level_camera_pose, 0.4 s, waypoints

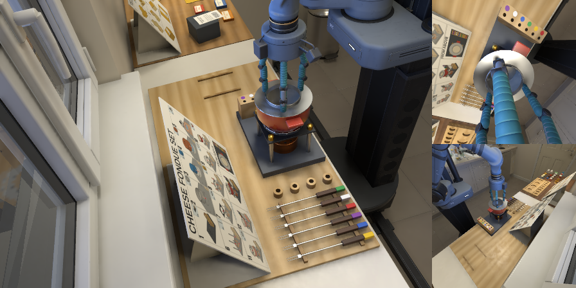R 96 635 746, 0 100 0, 11 0 99, 92. Base. Camera 1662, -10 73 68, 99 13 0
R524659437500600500511500599092 B500500500

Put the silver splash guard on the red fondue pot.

R524659437500600501511500599106
